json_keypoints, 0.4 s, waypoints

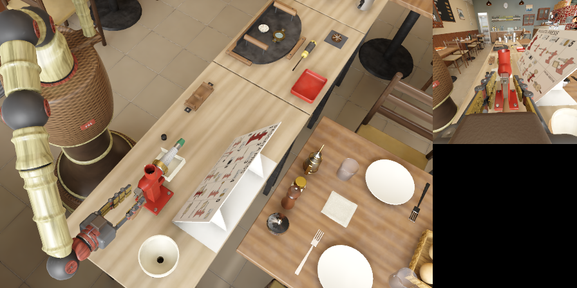R 621 -47 178, -27 93 -26, 96 28 0, 42. Base. Camera 1095 -172 1328, -35 35 -87, 63 77 5
{"arm": {"points": [653.9, -157.7, 209.6, 591.5, -55.3, 178.4, 650.8, -37.8, 178.5]}, "base": [0.0, 0.0, 0.000]}

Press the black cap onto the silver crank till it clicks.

{"arm": {"points": [649.9, -182.3, 229.6, 586.4, -81.5, 193.4, 649.6, -63.2, 193.5]}}
